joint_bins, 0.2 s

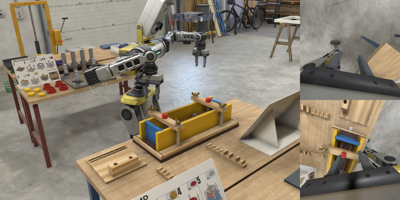R joints 98 99 -77 127 -78 108 118, 268 -400 1088, 0 -1 -100, -100 -3 0, 50. L joints 84 102 -77 130 -84 95 110, 269 399 1031, 0 0 -100, 99 -15 0, 50. Torso joints 450. Base. Camera 857 -1526 1604, -43 81 -39, 89 45 -5

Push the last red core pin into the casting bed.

done
